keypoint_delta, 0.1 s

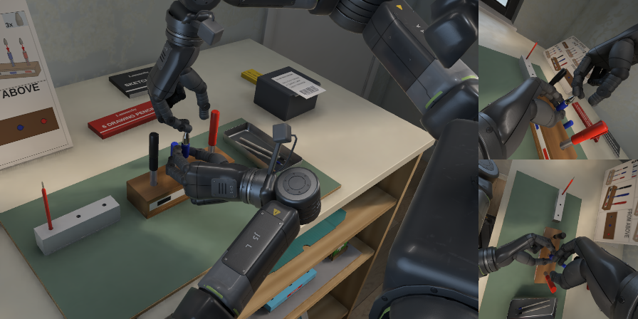R -29 414 656, 47 86 17, -81 50 -29, 19, tips 15 30 124, 24 63 125, 6 64 126, -10 40 66, -22 39 60. L -38 484 648, -47 21 86, 87 -1 49, 8, tips 14 -35 124, 24 -57 125, 6 -59 125, -10 -43 56, -22 -42 51. Base. Camera 1376, 7 60 80, 99 -12 0

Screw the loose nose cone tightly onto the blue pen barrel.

R509504472467481583485493552t500499500i500500500m500499500r500500500l500500500 L500500500493500496508500504t502482493i498509496m500508496r500500500l501501500 B500500500
